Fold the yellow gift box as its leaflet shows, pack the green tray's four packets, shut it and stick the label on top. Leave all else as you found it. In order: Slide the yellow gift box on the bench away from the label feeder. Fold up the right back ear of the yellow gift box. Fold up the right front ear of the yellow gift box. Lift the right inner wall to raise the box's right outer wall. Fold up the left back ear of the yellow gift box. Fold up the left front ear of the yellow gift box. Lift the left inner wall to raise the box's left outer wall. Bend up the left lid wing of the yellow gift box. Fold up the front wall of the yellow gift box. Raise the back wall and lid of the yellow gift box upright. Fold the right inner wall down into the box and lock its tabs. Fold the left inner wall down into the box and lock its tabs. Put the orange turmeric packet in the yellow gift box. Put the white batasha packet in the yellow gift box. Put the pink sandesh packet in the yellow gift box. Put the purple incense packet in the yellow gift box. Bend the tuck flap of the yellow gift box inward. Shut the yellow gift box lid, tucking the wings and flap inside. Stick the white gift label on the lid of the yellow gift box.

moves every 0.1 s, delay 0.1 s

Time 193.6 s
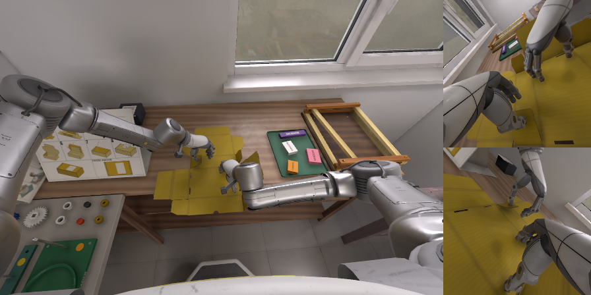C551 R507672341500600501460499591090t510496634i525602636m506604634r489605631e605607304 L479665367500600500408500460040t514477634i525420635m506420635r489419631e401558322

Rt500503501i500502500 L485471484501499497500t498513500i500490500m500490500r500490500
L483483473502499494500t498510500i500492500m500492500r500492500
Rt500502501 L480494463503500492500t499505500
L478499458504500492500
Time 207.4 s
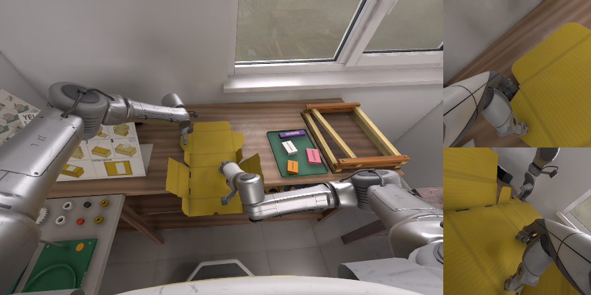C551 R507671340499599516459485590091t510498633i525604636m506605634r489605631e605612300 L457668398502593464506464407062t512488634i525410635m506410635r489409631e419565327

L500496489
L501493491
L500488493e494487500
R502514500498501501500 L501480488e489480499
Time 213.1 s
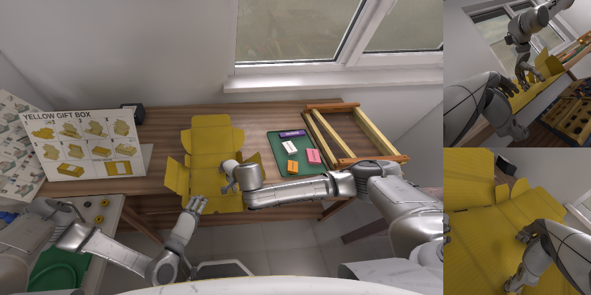C551 R507672342500600502459498591092t510496633i526604636m506604634r489605631e604607305 L480674309527569567474572435079t511496634i525401635m506402635r489401631e388616282

L500500506
L500500513
L501499514
L501497512499500500500
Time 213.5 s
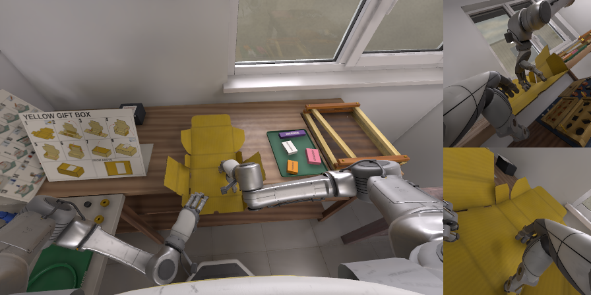C551 R507672342500600502459498591092t510496633i526604636m506604634r489605631e604607305 L480674312527569567474572435079t511496634i525401635m506402635r489401631e388615283

L500493509498500501500
L500489506497500501500e496490508
L501484504496500501500e495488509
L502479504495500502500e493486509
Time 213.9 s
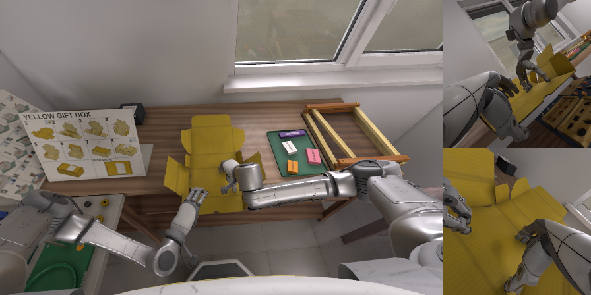C551 R507672342500600502459498591092t510496633i526604636m506604634r489605631e604607305 L480671315526572564474569433080t511497634i525401635m506402635r489401631e387612285

L502481508491500504500e492483511
L502485512488500505500e493480514
L502488513486500506500t501494500e495478516
L502489514485500506500t501493501e497477518
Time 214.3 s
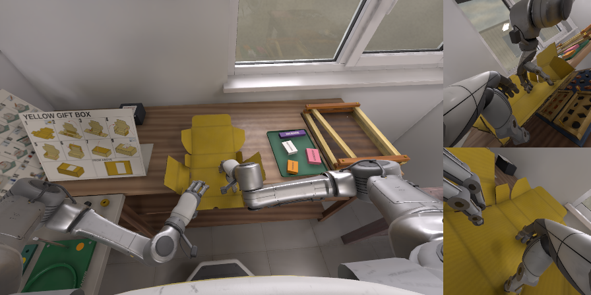C551 R507672342500600501460499592092t510496633i525604636m506604634r489605631e604607305 L481665318521582553470557423083t510501633i525401635m506402635r489401631e385605290

L502491515485500506500t501493501e499476519
L502493515486501506500t501493501e501476519
L502494516486501506500t501492501e503476520
L502496516486500506500t501492501e505475521
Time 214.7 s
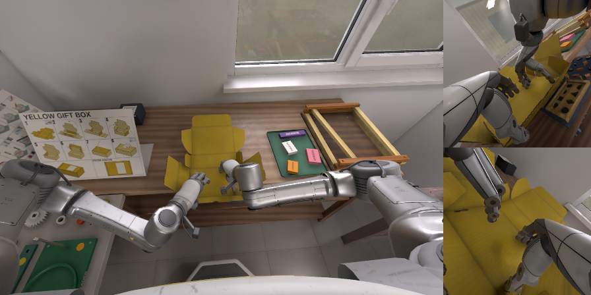C551 R507672342500600501460499592092t510496633i525604636m506604634r489605631e604607305 L481662323514593533465536413082t510500633i525401635m506402635r489401631e384596297

L502498516485500506500t501491501
L502500515485500505500
L502502512485499504500t501491501
L502504510484499503500
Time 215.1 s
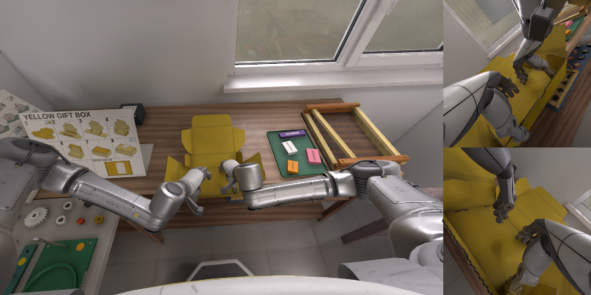C551 R507672342500600501460499592092t510496633i525604636m506604634r489605631e604607305 L481662328506599512463513408080t511498634i525401635m506402635r489401631e386585305

L503505509483499503500e509477517
L503506508484499502500m500499500r500499500e511477517
L503508507484499502500
L503511506484499502500
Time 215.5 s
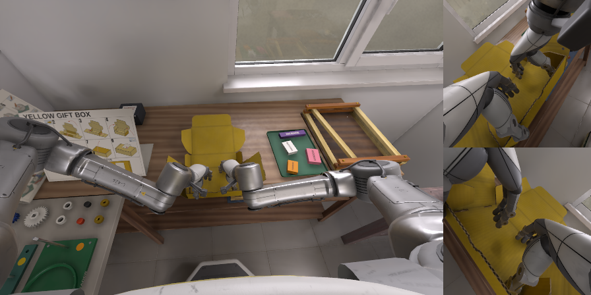C551 R507672342500600501460499592092t510496633i525604636m506604634r489605631e604607305 L482664330502599487464489407078t511496634i525401635m506401635r489401631e390576312

L502513505488499501500
L501514504493499501500
L500514502t501496500
L499514501
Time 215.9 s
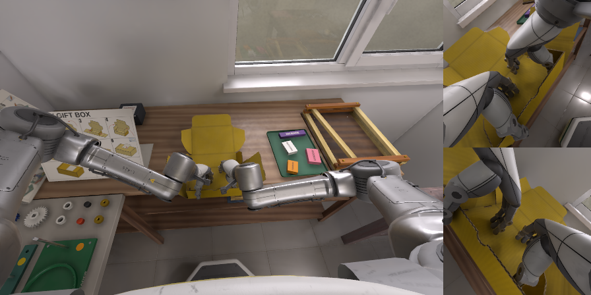C551 R507672342500600501460499592092t510496633i525604636m506604634r489605631e604607305 L483669330501596473466475410077t511496634i525401635m506403634r489400631e394573316

hold
L498513500t501495501i499499500m501496502
hold
Lm501494502
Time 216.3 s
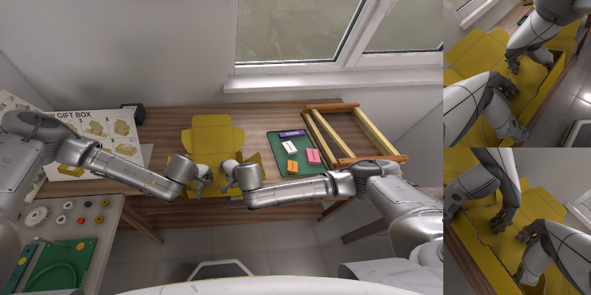C551 R507672342500600501460499592092t510497633i525605636m506605634r489605631e604607306 L483669332501597475466477409077t511497633i525403635m506405634r489402631e394574316

R503510499 L498512499i499497500m501493503r499497500
R506493501t500501500i500500499m501500501r500501500 Lm501492503
R510473504t500499500i500502499m500502501r500502500e513482506 Lr499496500
R509455507t499497500r500503500e514471513 Lt501493501m502491503
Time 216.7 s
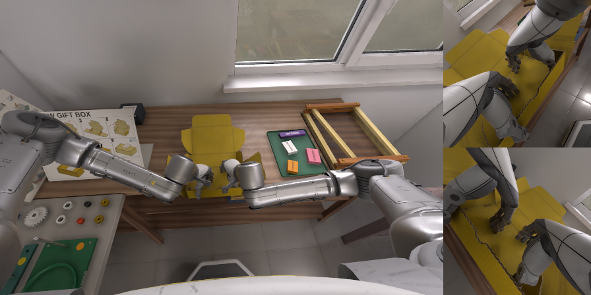C551 R509669342500600501460499592091t510498633i525604635m507605635r489606631e605606305 L483669331501597476466478409078t511498634i525403635m506405634r488402631e394574315

R508450507499501501500t501503500i500497500m500497500r500498500e513469513 Li499496500m502489503
R512454513496503503500t501508500i500493500m500493500r500493500e516467510 Lr500497500
R517460521493505506500t502511500i500490500m500490500r500490500e521465506 Lm502488503
R522469529491507508500t502511500i500490500m500490500r500489500e523466501 Lm502487503
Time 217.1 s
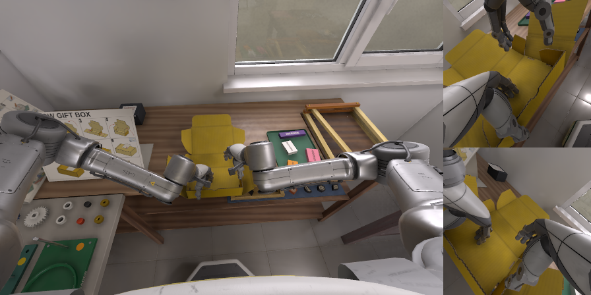C551 R514650347496600498463501593082t511502634i525600635m506601635r489602631e612593310 L483669331501597476466478409078t511497634i525401635m506405634r488400631e394575315

R525477533489508509500t502511500i500490500m500490500r500490500e522468498 Lt501493501i500497500
R527481534489509510500t501505500m500490500r500490500e520470496 Lm502486503
R527483534489510510500t501504500i500494500m500495500r500495500 Lm502485503r501500500
R526485534488510510500t500500501i500499500m500501500r500496500 Lm502484502r501501500
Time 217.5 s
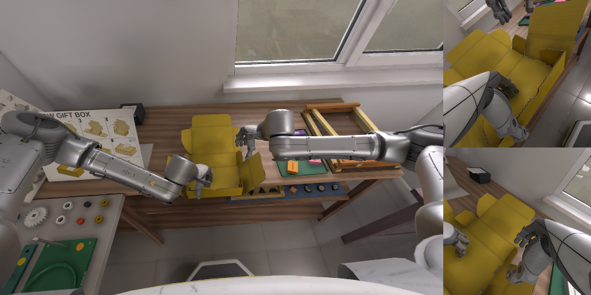C551 R524639360481597483474511596059t512513634i525589635m506588635r489589631e621579309 L483669331501597476466478408078t511497634i524400636m506405635r488398631e394575315

R525488534488508511500t500510500i499494500m500499500 Li500499500m502483502r500502500
R525493534488506511500t500501500i500498500r500499500 Lm502482502
R523498533488504512500t500504500i500497500
R521505532488502512500t500497500i500501500m500499500 Lm502481502
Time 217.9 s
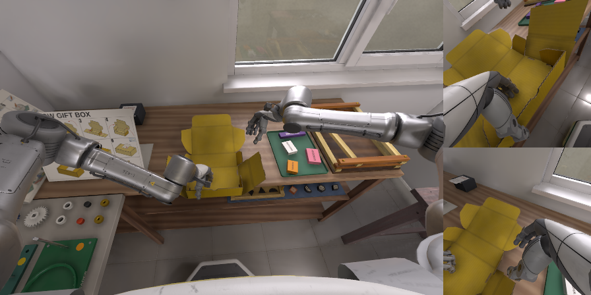C551 R534635374463587469481526595052t513517634i525585635m506587635r489586631e625570309 L483669331501597476466478408079t511497634i524400636m507405635r489400631e394575315

R519511531489501513500 Li501500500
R517515529489499513500 Li501501500m502480502
R515518527489498513500 Lm501480501
R513522525490497512500 Lm501479501
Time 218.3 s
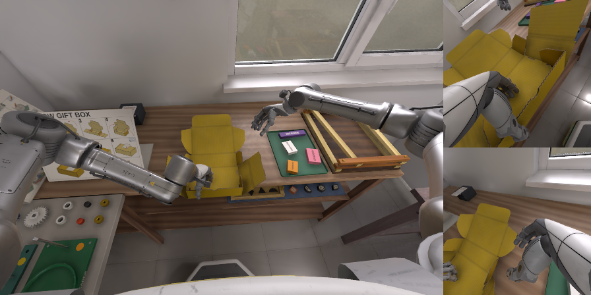C551 R542639386447571455474537589054t513516634i525585635m506586635r489587631e621571312 L483669331501597477466478408078t511497634i525400636m507405635r489400631e394575315

R510526523492497511500
R504532517495499507500 Lm502478501
R500538510498500503500
R497543507
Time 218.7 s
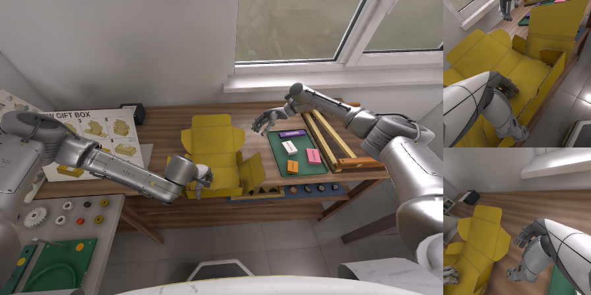C551 R544650394439558446465542584054t513516634i525585635m506586635r489587631e606583319 L483669331501597476466478408078t511497634i525400636m506404635r489400631e394575315

R495544505 Lt501494501m502477500
R496529503500500499500
Lm502476500
R501501501 Lt501494501i499501500
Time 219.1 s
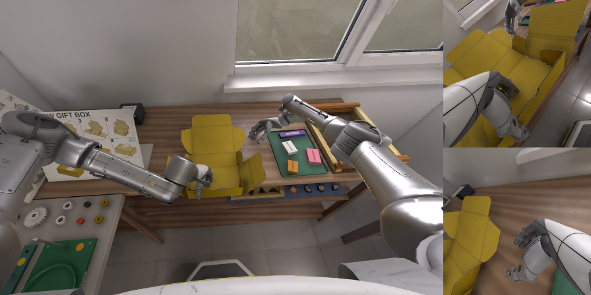C551 R543665396439557445465542583054t513516634i525585635m506586635r489587631e592591322 L483669330501597476466478408078t511497634i525400636m507404635r489400631e394575315

hold
Lt501495501m501476500
R498500500500499500500t500499500i500502500m500501500r500501500
R487500499500495501500 Lm501475500
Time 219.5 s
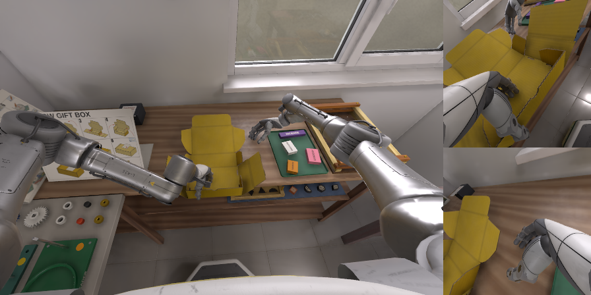C551 R543665396439557445465542584054t513516634i525585635m506586635r489587631e591591323 L483669331501597476466478408078t511497634i524401636m506404635r489400631e394575315

R476500498500491502500t500499500r500502500
R476500497500491502500t500499500r500501500
R482499496501493502500t500498500i500502500m500501500r500502500
R489498494502495503500m500502500
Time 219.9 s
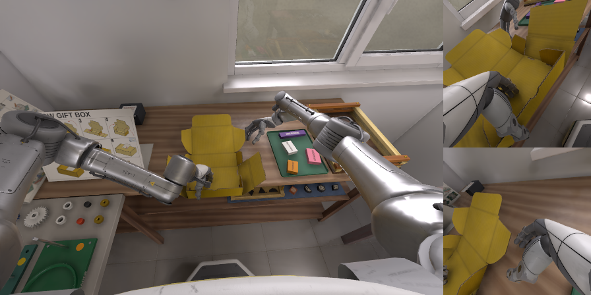C551 R535665395444556439455541579057t513514634i525587635m506587635r489588631e581591327 L483669330501597476466478409078t511497634i524401636m506404635r489400631e394575315

R493495493502495503500 Lm502474499
R497494492503495503500t500497500i500503500m500503500r500502500e513500495
R499492489504496504500t500498500i500501500m500501500r500501500e526501492 Lt501495500m502474499
R502489483506495506500t499496500i500504500m500504500r500504500e536503486
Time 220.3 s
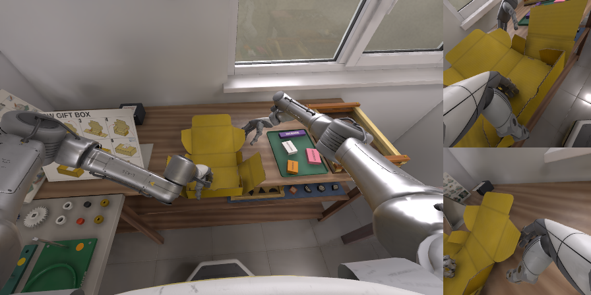C551 R532663392446556437447535577062t512512634i525590635m506590635r489590631e583591326 L483669330501597476466478409078t511497634i525401636m506403634r489400631e394575315

R504486479507494507500t500499500i500501500m500501500r500501500
R505487477507494508500t499496500i500504500m500504500r500504500
R503490477505494508500t500499500i500501500m500501500r500501500
R502493476504494508500t499496500i500504500m500504500r500504500 Li501500499
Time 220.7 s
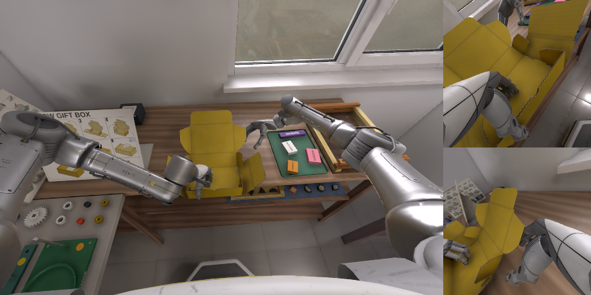C551 R533657383446558439438521575068t512509634i525593635m506593635r489594631e599593318 L483669331501597476466478408077t511495634i524401636m506403634r489400631e394575315

R502495476503494508500t500499500i500502500m500501500r500501500 Lt500497500
R500497478499496508500t499496500i500505500m500504500r500504500 Lt500498500i501500500m502473499
R497499481495498508500t500498500i500501501m500502500r500502500
R493500483491502507500t499495500i500504501m500505500r500505500 Li499500501
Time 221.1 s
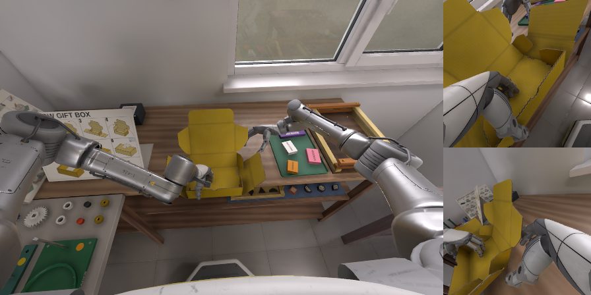C551 R533655372443551436430512571077t511505634i524600635m506597635r489597631e607598310 L483669331501597476466478409077t511496634i525401635m506404634r489400631e394575315

R491501485487505507500t500498500i501501500m500502500r500502500
R490501487485508507500t499495500i501503500m500505500r500505500e503508492 Lt500498501
R489501489485510505500t500498500i501501500m500502500r500502500
R490500491486512504500 Lm502477500
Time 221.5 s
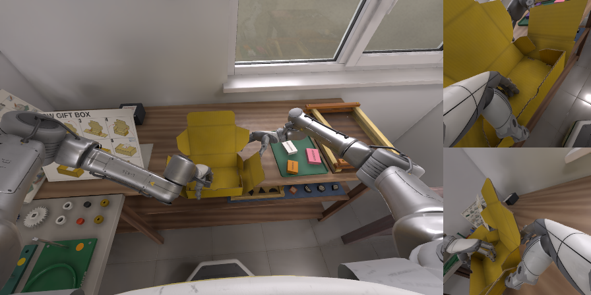C551 R529654366433534434436519574085t510501634i525604635m506601635r489602631e608600307 L483669331501597476466478408081t511498634i525402636m507399633r489400631e394575315

R490500491487513503500t500501500i501500500m500498500r500498500 Lm501480501
R489499489487514502500t500506500i500496501r500496500 Lt500494501i500501500m500498503r500503500
R488500487487514502500t500507501i499494501m500498500r500496500 Lt500487500i500506500m499508502r500504500
R489500485490512501500t500506500m500497500r500497500 Lt501477499i500511500m499512502
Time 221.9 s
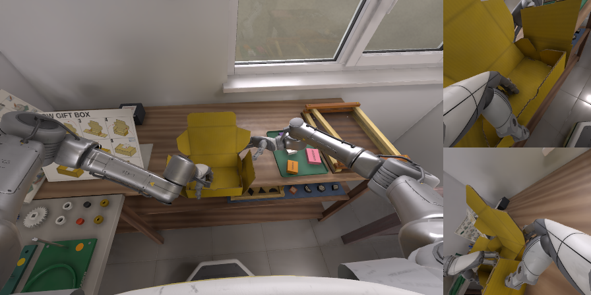C551 R524654362420518444451532581082t511504634i525604636m506601635r489599631e614602300 L483669331502597477466479408083t511497634i524402636m507394633r489402631e393575314

R490500483493509500500t500504500i500495500m500496500r500497500 Lt501472498i499513500m499514502
R492500485495507499500t499503500r500499500 Lt500481499i500505500m500512502
R494501488497506498500t500503500i500497500m500495500 Lt499492500i500497500m500508502
R494501491499509496500t500504500i500497500m500495500 Lt499498501i501492500m500504503
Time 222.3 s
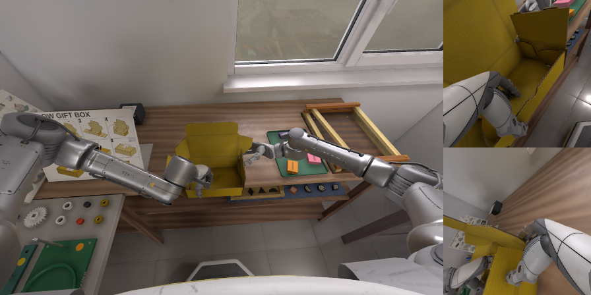C551 R520653357412514454462540583073t512509634i525598636m507599635r489599631e620601295 L483669331502597477466479408065t512488633i524414636m507400633r489404631e393575314

R493501492501513494500t500503500m500495500r500498500e515475504 Lt499501501i500492500m499501503
R492501493504515493500t500503500i500497500m500495501e511460518 Lt499501501i500493500m499499503
R490501494506516494500t500504500i500497500m499494501e500447535 Lt499500501i500492500
R491501495508516495500t500505500i500497500m499494500e489448541 Lt499500500m500498502
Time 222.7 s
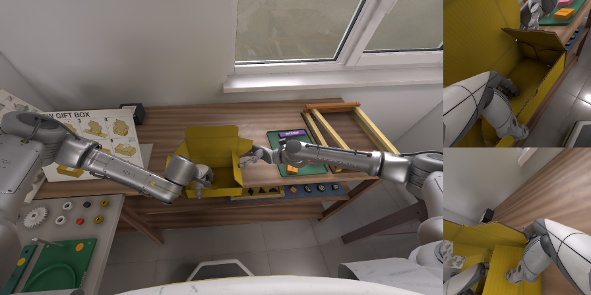C551 R517654356406522473483539590068t512512634i525594636m507597635r490600631e626590297 L483669331501597476466478409073t511495634i524409636m507403633r489405631e393575315

R494503496510515494500t500507500i500497500m500493500e484463534 Lt500499500
R495504497513513493500t500509499i500496500m500493499r499497501e485485521 Li501491499
R496505498515511494500t500510499i500495500m500493499e488502510 Lt500499500m500497502
R496505498515510495500t500511498i500494499m500492499r500498500e491511504
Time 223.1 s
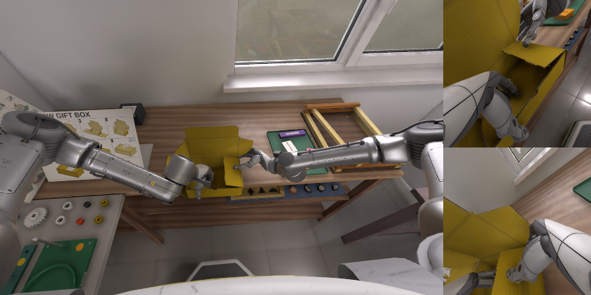C551 R516655355405532497505524597060t513516634i525590636m507593636r489597631e622575310 L483669331502597476465478409075t511497634i524408636m507403633r489405631e394575315

R496505499515509495500t500512498i500493499m500491499r500498500e492517500
R497504499510506497500t500513498i500492499m500490499
Rt500513498i499492499m499491499r500498500 Lt500499500
Rt500512498i499492499m499491499r500498500
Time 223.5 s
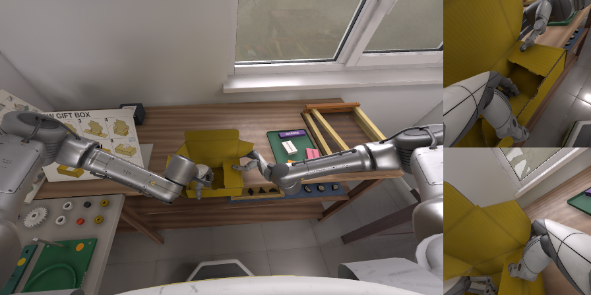C551 R515657356407535513517508598042t515526633i525582635m507586635r489595631e619580310 L483669331501597476465478409077t511498634i524407635m507403633r489405631e394575315

R499501500501500499500t500511498i499492499m500490499r500497500 Lt500499500
Rt499506499
R499501500t499500500i500497500
Rt498497502i501500501m500495500r500499500
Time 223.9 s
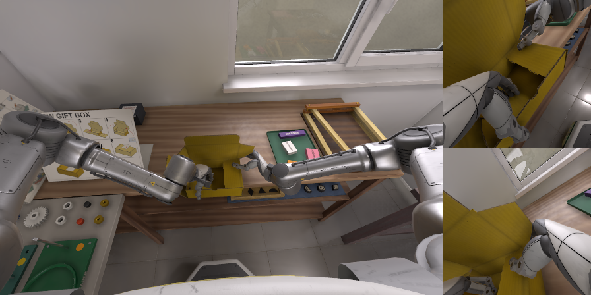C551 R515657356408536513517507598027t516535632i524576634m507580635r489592631e619581310 L483669331501597476465478409077t511498633i524407635m507403633r489405631e394575315

Rt498495502i501501501
Rt498493502i500502501m500497500
Ri500502500 L496507498
R498501500t498492501i500502500 L496504499
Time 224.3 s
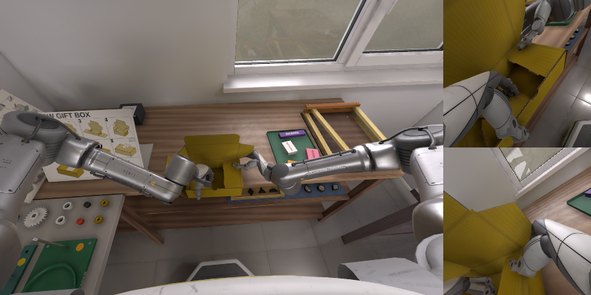C551 R515657356408536514517507598030t516533633i525577635m507579636r489591631e619581310 L483669331501597476466478409078t511498633i525406635m507402633r489405631e394575315

R498501505 L497504505e505491506
R497501511i500501500 L496504512
R497501517 L496504517
R497500521t499498500i500501500 L496505521
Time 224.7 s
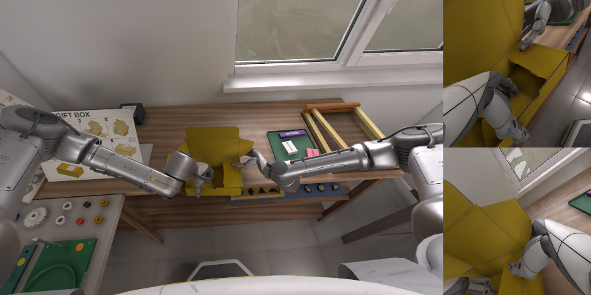C551 R515657359408536513517508598036t515526634i525579635m507578636r489591631e618580311 L482669334501597474465476409079t511499633i525403635m507404634r489405631e394572316

R498500521t499493500i500505500m500507500 L496505520
R498501517t499497500i500501500m500503500r500489500 L497505517
R499501509t499494500i500503500m500505500r500492500 L497505510
Rt499495500i500502500m500503500r500496500
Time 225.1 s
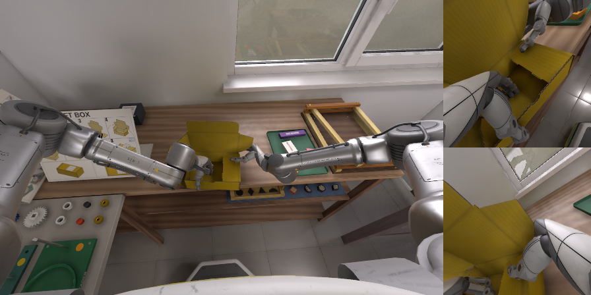C551 R514657367407536513517508598044t514521634i525581635m507581635r489585632e616580313 L482669341501596474465476409079t511499633i525403635m507405634r489405631e396570317

Rt499494500 L498505501
hold
Rt499495501 L498503501i500497500
L498494500499500501500t500499500i500496500m499495501r500498500
L499484498501500500500t500500501i500496500m499494501r500495500e498487502
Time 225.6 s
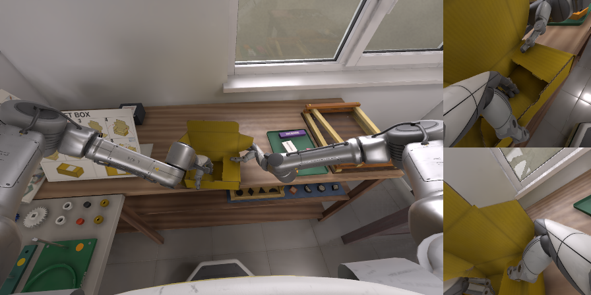C551 R514657367408536513517507598050t513518634i525584635m507584635r489584632e616580313 L482669341501596473465476409080t511499633i525402635m508404634r489405631e396570317

L503479494505502497500t500502500i500497500m500496500r500493500
L504479490509504495500
L505480487512504493500t500501500
L506481485513505492500
